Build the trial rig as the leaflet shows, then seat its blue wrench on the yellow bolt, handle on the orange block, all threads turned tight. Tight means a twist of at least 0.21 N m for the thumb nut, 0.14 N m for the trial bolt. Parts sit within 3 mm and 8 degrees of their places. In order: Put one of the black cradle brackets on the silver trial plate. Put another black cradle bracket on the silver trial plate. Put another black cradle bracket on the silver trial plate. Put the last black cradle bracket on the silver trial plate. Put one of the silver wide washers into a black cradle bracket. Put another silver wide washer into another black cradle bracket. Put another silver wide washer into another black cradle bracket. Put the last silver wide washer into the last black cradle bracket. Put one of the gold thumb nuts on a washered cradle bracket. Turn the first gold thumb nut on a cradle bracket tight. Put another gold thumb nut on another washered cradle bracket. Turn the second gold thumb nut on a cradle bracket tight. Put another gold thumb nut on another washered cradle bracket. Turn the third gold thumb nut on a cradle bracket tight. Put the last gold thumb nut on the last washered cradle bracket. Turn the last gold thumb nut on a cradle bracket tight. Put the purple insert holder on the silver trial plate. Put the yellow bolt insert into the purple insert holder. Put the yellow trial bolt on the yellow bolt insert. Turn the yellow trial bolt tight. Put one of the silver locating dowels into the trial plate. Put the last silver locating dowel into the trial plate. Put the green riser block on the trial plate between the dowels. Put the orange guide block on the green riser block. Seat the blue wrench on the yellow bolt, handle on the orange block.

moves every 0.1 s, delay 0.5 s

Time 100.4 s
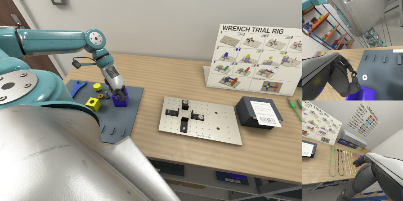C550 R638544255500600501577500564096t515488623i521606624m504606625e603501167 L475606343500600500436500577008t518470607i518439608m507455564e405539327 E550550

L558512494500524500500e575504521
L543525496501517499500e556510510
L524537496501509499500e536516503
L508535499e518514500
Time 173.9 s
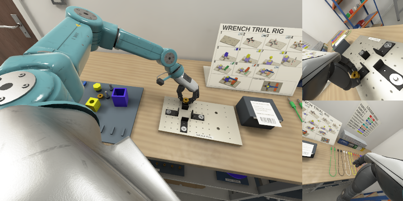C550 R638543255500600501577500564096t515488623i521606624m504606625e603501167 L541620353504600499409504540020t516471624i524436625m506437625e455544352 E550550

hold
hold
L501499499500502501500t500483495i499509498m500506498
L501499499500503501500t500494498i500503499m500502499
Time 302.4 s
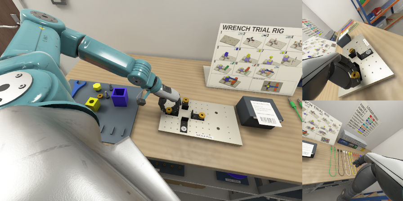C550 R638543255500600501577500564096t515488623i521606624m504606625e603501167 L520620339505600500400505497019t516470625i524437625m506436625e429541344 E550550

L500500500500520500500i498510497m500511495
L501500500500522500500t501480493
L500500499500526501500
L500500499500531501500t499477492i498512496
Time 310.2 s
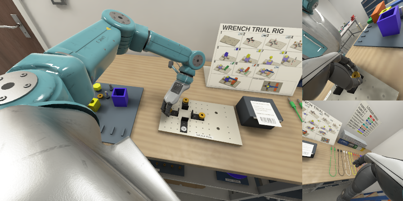C550 R638543255500600501577500564096t515488623i521606624m504606625e603501167 L520620339497600496553505585023t521474624i525435625m505436624e476543351 E550550

L500498500t499499500i499500500
L500488500
L500475502
L497462508500498500500
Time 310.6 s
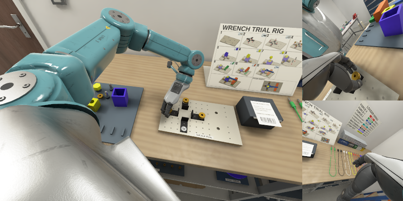C550 R638543255500600501577500564096t515488623i521606624m504606625e603501167 L520620338497600496552505586034t517479624i525429625m506429625e475543351 E550550

L492456517500495500500
L484467534500490500500e481485502
L478483549499485501500e482494501
L472494557499478501500e482501501
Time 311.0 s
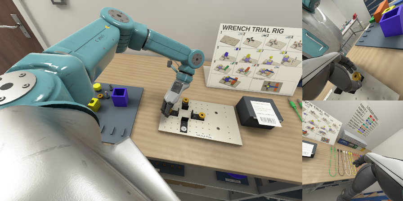C550 R638543255500600501577500564096t515488623i521606624m504606625e603501167 L520616339498600496552505586034t516478624i524429625m506429625e474541351 E550550

L469499556500473500500e481504501
L469500549501470500500e480504500
L470501539501468501500e479505499
L472501530501466501500e474504499
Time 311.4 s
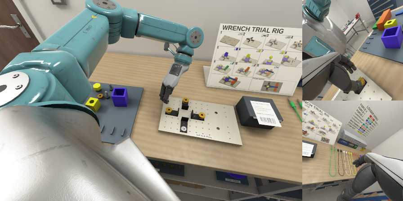C550 R638544255500600501577500564096t515488623i521606624m504606625e603501168 L516602349498600496542504591034t516478624i524429625m506429625e466536352 E550550

L475500523501466500500e469501497
L476500517500466500500
L477499513500466500500
L478500509500466500500
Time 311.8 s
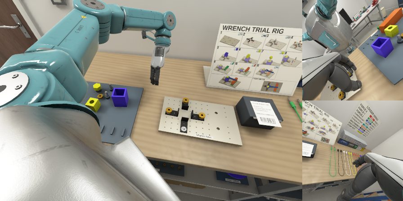C550 R638544255500600501577500564096t515488623i521606624m504606625e603501167 L503600371500600495503505600034t516478624i524429625m506429625e458537352 E550550

L480500507501466500500
L480500504501466500500
L481500501500466500500
L481500499500467500500
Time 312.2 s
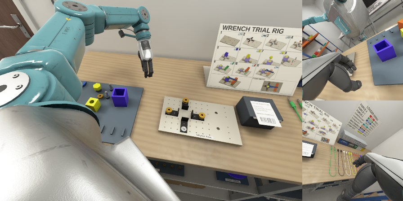C550 R638544255500600501577500564096t515488623i521606624m504606625e603501167 L492601380502600495454505589034t516478624i524429625m506429625e443538350 E550550

L481500498500467500500
L482500497500466499500
Re500500500 L482500496500466499500e464508467
L482500495500466500500e468508467
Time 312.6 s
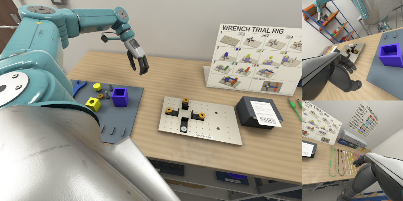C550 R638544255500600501577500564096t515488623i521606624m504606625e603501167 L484601383504600497417504555034t516478624i524429625m506429625e424539342 E550550

L483500495500466500500e472505468
L483500494500466500500
L484500493500467500500
L485499493500469500500
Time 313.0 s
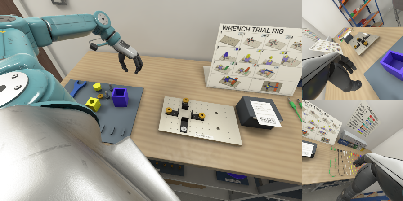C550 R638544255500600501577500564096t515488623i521606624m504606625e603501167 L476601382505600500400505508034t516478624i524429625m506429625e408541329 E550550

L485499494500470500500
L486500494500470499500e491495482
L486501493500471499500e493502484
L486500492500470500500e493506484
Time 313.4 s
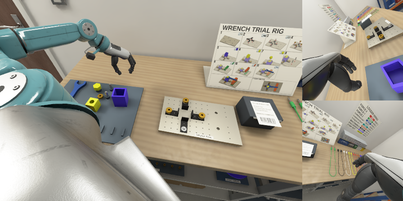C550 R638544255500600501577500564096t515488623i521606624m504606625e603501167 L469601380504600502409505460034t516478624i524429625m506429625e397541316 E550550

L485500492500469500500e495509487
L485499492500467500500
L484499492500466500500
L484501491500465500500
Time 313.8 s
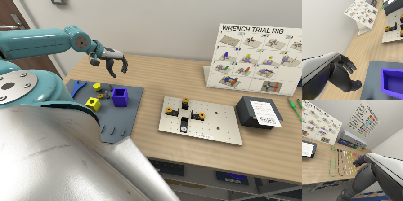C550 R638544255500600501577500564096t515488623i521606624m504606625e603501167 L462601377503600504435505424034t516478624i524429625m506429625e393539308 E550550

L485500491500465500500e503509506
L485500490500466500500e504507509
L484500490500466500500e507506513
L484501490500466501500
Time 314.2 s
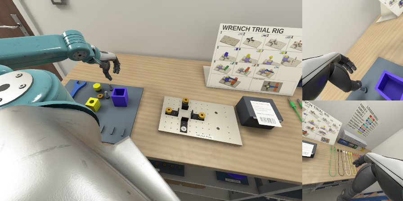C550 R638544255500600501577500564096t515488623i521606624m504606625e603501167 L456600373502600505475505403034t516478624i524429625m506429625e391542303 E550550

L485502490499466501500
L486505490499466500500
L485510490499467500500
L488523491499473501500
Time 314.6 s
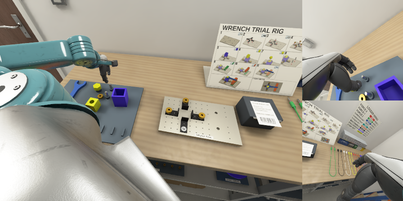C550 R638544255500600501577500564096t515488623i521606624m504606625e603501167 L449601369500600505526505403034t516478624i524429625m506429625e393545306 E550550

L491535494499480501500e512494520
L495534497500488500500
L498525498
L500513499
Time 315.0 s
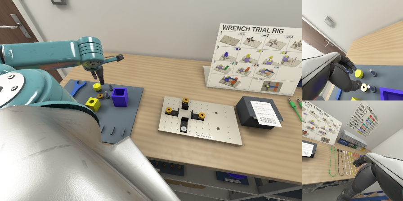C550 R638543255500600501577500564096t515488623i521606624m504606625e603501167 L442602365498600504569505428034t516478624i524429625m506429625e396545313 E550550

L500505500
L500501500
hold
hold
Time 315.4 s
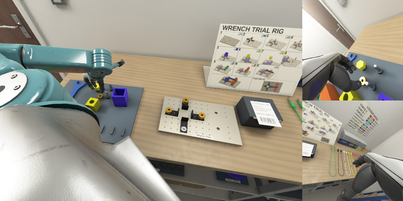C550 R638544255500600501577500564096t515488623i521606624m504606625e603501167 L439615363496600503585505447034t516478624i524429625m506429625e400544320 E550550

L500507499499500501500
L501514498
L501515499
L500512500e504495508
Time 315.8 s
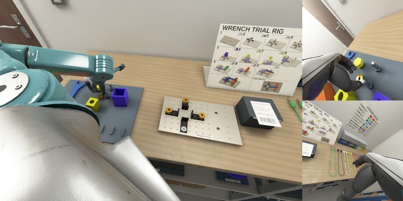C550 R638544255500600501577500564096t515488623i521606624m504606625e603501167 L439617363496600503585505447034t516478624i524429625m506429625e400544320 E550550

L500507500
hold
hold
hold
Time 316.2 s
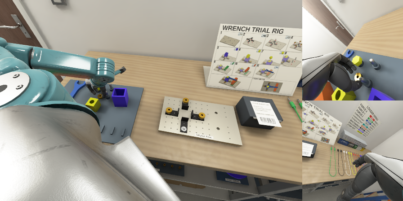C550 R638544255500600501577500564096t515488623i521606624m504606625e603501167 L439621362495600502585505447034t516478624i524429625m506429625e402544323 E550550

Lt499495500i500505500m500506500
Lt499490500i500510500m500511500
Lt500497500i500501500m500502500
Lt501489498i499504499m500504498
Lt502481494i499508497m499508496
Lt502476492i499512497m499512495
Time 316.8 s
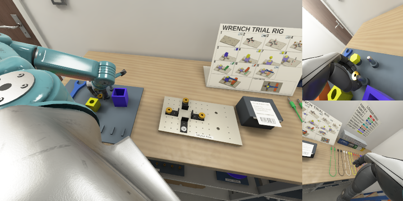C550 R638544255500600501577500564096t515488623i521606624m504606625e603501167 L439623362495600502585505447034t516478624i524429625m506429625e403542324 E550550

Li499512496
Lt502478492i498513496m500512495
hold
Lt502477492
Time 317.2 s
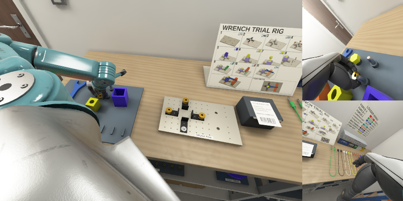C550 R638544255500600501577500564096t515488623i521606624m504606625e603501167 L439623362495600502585505447022t515471624i523434625m507435625e403542324 E550550

hold
L500494500
L500483500
L501468500500501500500
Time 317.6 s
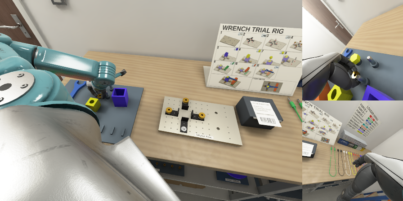C550 R638544255500600501577500564096t515488623i521606624m504606625e603501167 L439623362495600502585505447019t515470624i524435625m506436625e403542324 E550550

L504454500
L517454502500505500500
L538466506500512500500
L556481508500518500500
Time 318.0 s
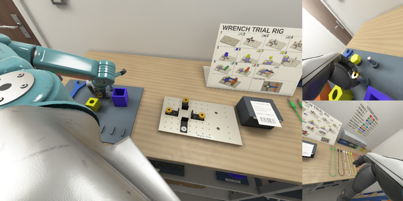C550 R638544255500600501577500564096t515488623i521606624m504606625e603501167 L439620362495600502585505447019t515470624i524435625m506436625e402542323 E550550

L564492508500521500500
L566498505499522500500
L566500501499522500500
L565500494500523500500
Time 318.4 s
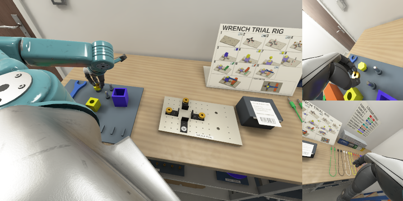C550 R638544255500600501577500564096t515488623i521606624m504606625e603501168 L447602363496600503580505440019t515470624i524435625m506436625e402541323 E550550

L565500488500524499500e545494526
L562500480500525499500
L559499472500525499500
L554500464500525499500
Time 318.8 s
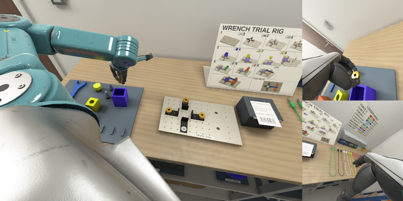C550 R638544255500600501577500564096t515488623i521606624m504606625e603501167 L475600365496600503557505418019t515470624i524435625m506436625e420540339 E550550

L550500458500524500500
L545500452500523500500e552500507
L541500449499523499500e551498503
L538502447499522499500e554500499
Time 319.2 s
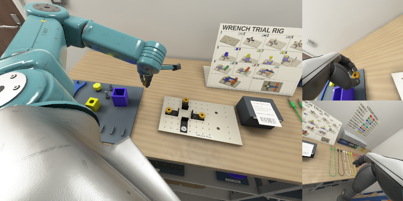C550 R638543255500600501577500564096t515488623i521606624m504606625e603501167 L501600357498600505524505403019t515470624i524435625m506436625e440538349 E550550

L535505446500521500500e557505495
L528516454500517500500e550512492
L518532469499511500500e534520492
L508538485499506500500e517523494
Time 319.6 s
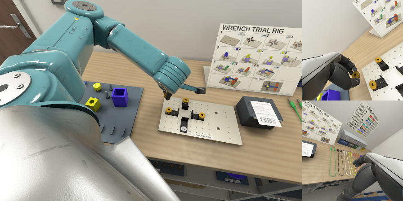C550 R638544255500600501577500564096t515488623i521606624m504606625e603501167 L521600338500600505489505401019t515470624i524435625m506436625e461538352 E550550

L503531495e506518497
L500519499e502511498
L500508500
hold
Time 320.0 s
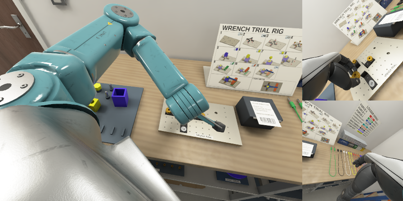C550 R638544255500600501577500564096t515488623i521606624m504606625e603501168 L533608319501600505465505406019t515470624i524435625m506436625e482543349 E550550

Lt501477491m499511496
hold
hold
hold
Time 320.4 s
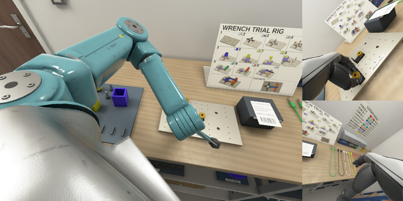C550 R638544255500600501577500564096t515488623i521606624m504606625e603501167 L534617317501600505463505407019t515470624i524435625m506436625e485548348 E550550

hold
Le496506500
Le491516500
Le487524499
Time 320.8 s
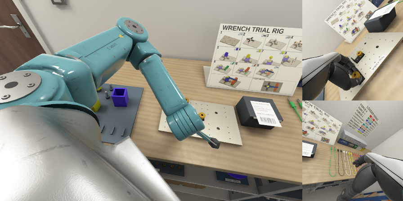C550 R638544255500600501577500564096t515488623i521606624m504606625e603501167 L534617317501600505463505407019t514469623i524435625m506436625e484548348 E550550

Le486527498
Le487526497
Le488524496
L499500500
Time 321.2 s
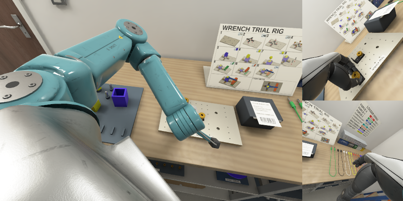C550 R638544255500600501577500564096t515488623i521606624m504606625e603501167 L534617317501600505463505407019t514469623i524435625m506436625e483551348 E550550

hold
hold
hold
L500503500
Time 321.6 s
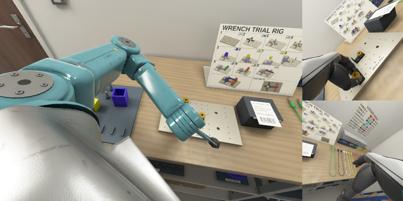C550 R638544255500600501577500564096t515488623i521606624m504606625e603501167 L534617317501600505463505407019t514469623i524435625m506436625e477562347 E550550

L500505500
L500505500t503478492i498513496
L500504500
hold
hold
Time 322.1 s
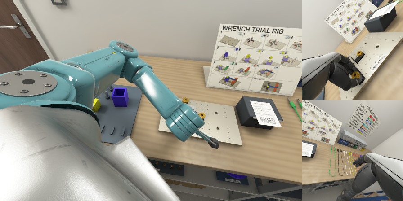C550 R638544255500600501577500564096t515488623i521606624m504606625e603501167 L534617317501600505463505407019t514469623i524435625m506436625e476563346 E550550

hold
L500502501500511500500
L500502501500525500500
L500503502500540500500
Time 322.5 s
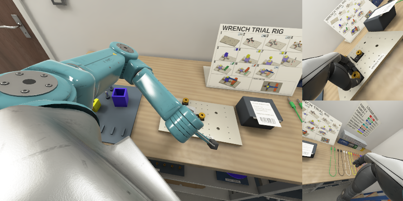C550 R638544255500600501577500564096t515488623i521606624m504606625e603501168 L534619317501600505463505407019t514470623i524436625m505436625e477564346 E550550

L500503502499550500500
L500502502499553500500t504476491
L500503501500552500500e456471502
L500503501500548500500
L500503501499543500500
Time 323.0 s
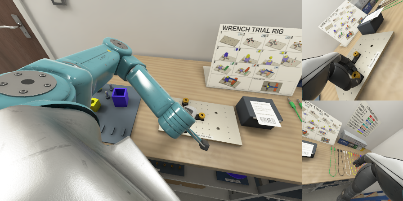C550 R638544255500600501577500564096t515488623i521606624m504606625e603501168 L534619318503600505435505424019t514470624i524437625m505437625e467559349 E550550

L500503501499537500500
L500503500499531500500
L501503500499526500500e511488502
L501502500500522500500e507494502
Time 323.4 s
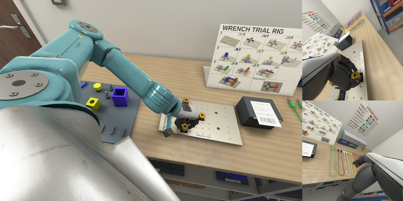C550 R638544255500600501577500564096t515488623i521606624m504606625e603501167 L534619318504600502401504488018t515470624i524436625m505437625e449547351 E550550

L501502500500519500500e506501501
L501503500500517500500
L501503500499519500500t501476492m501509497
L500503500500524501500
